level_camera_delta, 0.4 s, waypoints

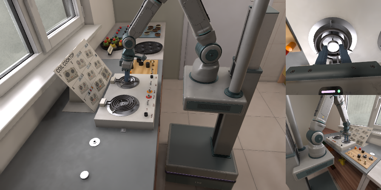R -117 581 939, -14 99 1, -12 0 -99, 30. Base. Camera 668, -3 60 80, 100 4 0

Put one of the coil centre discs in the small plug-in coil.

R500499500500500500515 B500500500
